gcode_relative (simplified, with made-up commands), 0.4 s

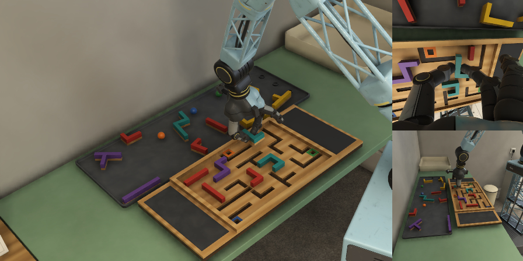R 594 -215 99, -4 -22 -97, -40 -89 22, 9, tips 0 -16 176, 30 100 174, 0 16 178, -30 100 174. Base. Camera -22 1083 1231, 42 -67 -61, -88 -48 -7

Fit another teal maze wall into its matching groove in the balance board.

G91 G1 X-96.4 Y-34.9 Z0.2 A-2.7 B0.2 C2.7 S0.0
